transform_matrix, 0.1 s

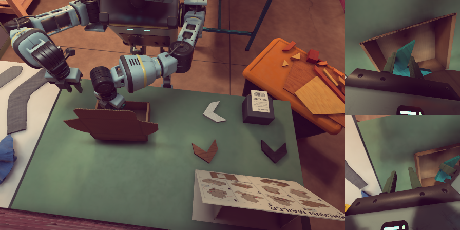R 524 -227 181, -7 -1 -100, -3 100 -1, 32. L 566 -67 108, 0 0 -100, 46 89 0, 34. Base. Camera 981 189 899, -46 -1 -89, -7 100 2
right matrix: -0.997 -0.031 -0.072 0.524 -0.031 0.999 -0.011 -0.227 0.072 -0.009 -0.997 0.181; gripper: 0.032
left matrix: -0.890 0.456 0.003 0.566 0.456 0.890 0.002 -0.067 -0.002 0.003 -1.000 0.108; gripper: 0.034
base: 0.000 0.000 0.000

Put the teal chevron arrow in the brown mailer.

right matrix: -0.997 -0.032 -0.072 0.524 -0.031 0.999 -0.011 -0.226 0.072 -0.009 -0.997 0.181
left matrix: -0.890 0.456 0.004 0.566 0.456 0.890 0.002 -0.067 -0.002 0.003 -1.000 0.098; gripper: 0.026
